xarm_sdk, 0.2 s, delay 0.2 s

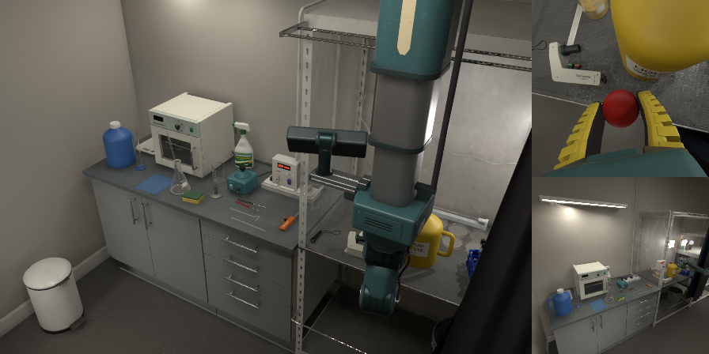R 79 -476 142, 17 -34 -92, -90 -44 0, 53. Base. Camera -304 1066 1369, 47 -72 -51, -84 -54 -1
arm.set_servo_cartesian([78.9, -475.8, 141.6, -179.9, -22.5, -64.0])
arm.set_gripper_position(492)
base.move(0.0, 0.0, 0.0)

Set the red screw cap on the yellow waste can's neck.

arm.set_servo_cartesian([78.9, -478.3, 234.1, -179.7, -22.1, -47.6])
arm.set_gripper_position(406)
base.move(0.1, 0.0, 0.0)
